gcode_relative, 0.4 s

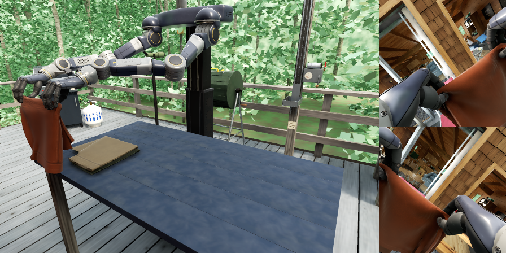R 824 -169 1108, 48 15 -86, 82 26 51, 0, tips 20 45 122, 16 63 126, 4 58 125, -13 53 122, -27 55 110. L 797 24 1109, 52 -7 -85, -86 -2 -52, 1, tips 16 -40 123, 21 -56 127, 3 -55 126, -12 -51 120, -28 -49 110. Base. Camera 1082 937 1302, -71 -62 -33, -65 76 -2

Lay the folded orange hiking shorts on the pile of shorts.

T1 G91 G1 X-0.4 Y-0.1 Z-7.2 A0.0 B0.0 C0.0 S0.0
T2 G91 G1 X0.3 Y-0.2 Z-6.1 A0.0 B0.0 C0.0 S0.0
